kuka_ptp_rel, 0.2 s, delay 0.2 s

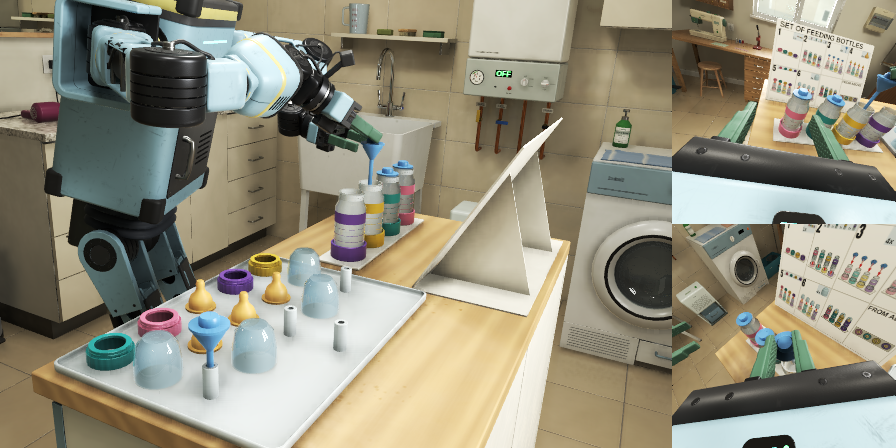R joints 95 60 -85 136 38 -56 61, 467 -146 229, 73 41 -54, 50 -87 0, 22. L joints 100 48 -125 138 -28 -69 -70, 437 117 162, 89 -42 -18, -43 -90 -1, 74. Torso joints 497. Base. Camera 509 -1300 416, -8 95 -31, 99 10 5

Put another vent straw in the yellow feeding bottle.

R: PTP_REL {A1 -3.37, A2 -0.12, A3 -0.66, A4 -0.86, A5 -4.31, A6 1.32, A7 0.95}
R: GRIP(0.0)
